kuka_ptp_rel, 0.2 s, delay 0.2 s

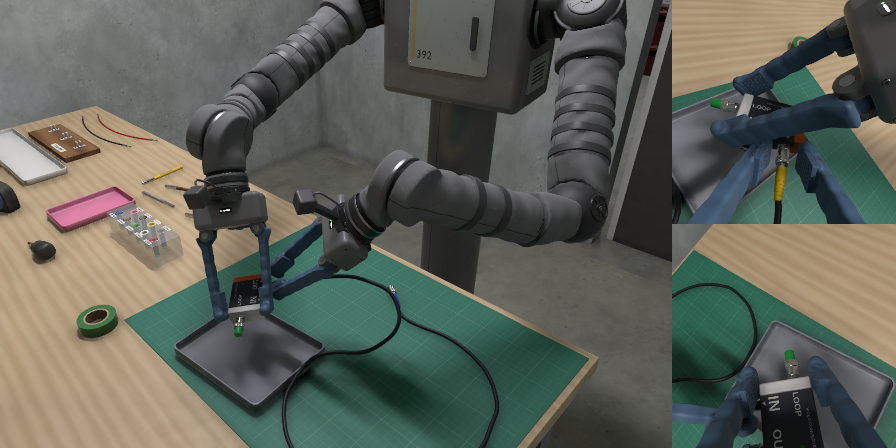R joints 63 11 -56 66 -144 80 -16, 721 24 904, 36 43 -83, 61 -78 -14, 49. L joints 40 18 -30 88 -146 86 -34, 653 27 915, 34 -66 -67, -72 -64 26, 25. Camera 1100 510 1398, -67 -54 -51, -62 79 -3

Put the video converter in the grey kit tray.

R: PTP_REL {A1 -0.32, A2 0.34, A3 -0.36, A4 1.43, A5 -2.00, A6 -0.18, A7 3.17}
R: GRIP(39.3)
L: PTP_REL {A1 0.32, A2 1.83, A3 0.45, A4 2.41, A5 0.68, A6 1.74, A7 0.63}
